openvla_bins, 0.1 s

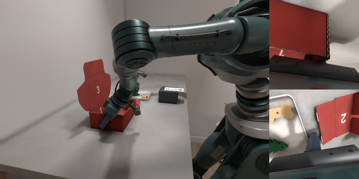R -29 39 1100, -10 99 -10, -24 -12 -96, 0. L -129 147 741, -53 77 36, -26 26 -93, 9. Base. Camera 362, 0 -96 -27

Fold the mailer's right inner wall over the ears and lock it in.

127 132 127 125 127 129 0 128 128 128 128 128 128 16 128 128 128
